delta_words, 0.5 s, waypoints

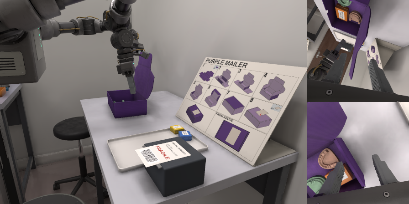R -87 196 820, 19 98 -2, 5 -3 -100, 56. L -98 89 1140, 19 57 -80, 93 17 33, 44. Base. Camera 330, 0 29 96, 100 0 0

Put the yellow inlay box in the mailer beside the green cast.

R right 104 down 6 near 86 tipnear 3 cw 35 tipright 7 L right 0 tipaway 0
